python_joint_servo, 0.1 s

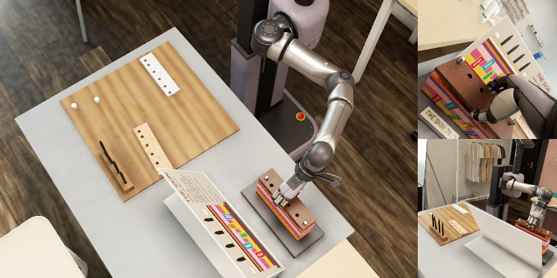R joints 87 -21 -104 83 77 -69 28, 518 -419 164, -1 -1 -100, 4 -100 1, 50, tips 13 8 105, 18 71 105, 3 71 105, -10 71 102. Torso joints 733. Base. Camera 801 -876 1576, -38 24 -90, 58 82 -2
arm.servo_j([1.516, -0.375, -1.821, 1.457, 1.340, -1.207, 0.486])
arm.gripper.move(0.050)
arm.move_thumb(0.013, 0.008, 0.105)
arm.move_index(0.018, 0.071, 0.105)
arm.move_middle(0.003, 0.071, 0.105)
arm.move_ring(-0.010, 0.071, 0.102)
torso.move(0.733)
base.move(0.000, 0.000, 0.000)

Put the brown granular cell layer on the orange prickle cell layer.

arm.servo_j([1.490, -0.382, -1.814, 1.467, 1.357, -1.189, 0.494])
arm.gripper.move(0.035)
arm.move_thumb(0.013, 0.036, 0.099)
arm.move_index(0.017, 0.055, 0.103)
arm.move_middle(0.004, 0.063, 0.103)
arm.move_ring(-0.010, 0.067, 0.102)
torso.move(0.734)
